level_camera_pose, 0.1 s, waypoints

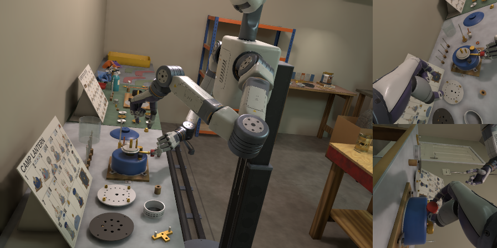R -53 622 1328, -84 46 -29, 13 -34 -93, 15, tips 16 25 124, 16 65 125, 6 45 62, -10 43 56, -22 42 51. L -95 406 1108, 0 100 0, 80 0 -60, 28, tips 15 -17 125, 15 -76 125, 6 -44 74, -10 -40 66, -22 -39 60. Base. Camera 1538, 5 33 94, 99 -15 0
R487656582416546471513466407015t500500500i500500500m500500500r500500500l500500500 L476601527500600500580500440028t500500500i500500500m500500500r500500500l500500500 B500500500

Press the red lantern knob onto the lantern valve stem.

R485656582416546471513466407000t502516496i502485495r501499501l501499501 L476601527499600499580500439027
